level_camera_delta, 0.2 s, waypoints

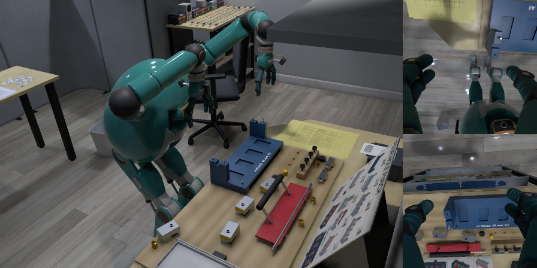R -50 618 1149, 0 100 0, 55 0 84, 100, tips 0 -60 146, 12 57 147, -12 57 147. L 217 607 1350, 0 100 0, -55 0 -84, 100, tips 0 60 146, 12 -58 147, -12 -58 147. Base. Camera 852, -4 52 86, 100 7 0

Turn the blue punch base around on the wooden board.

R520528459499500500486t500505500i500489500m500489500 L493541473499500500487t500495500i500511500m500511500 B500500500
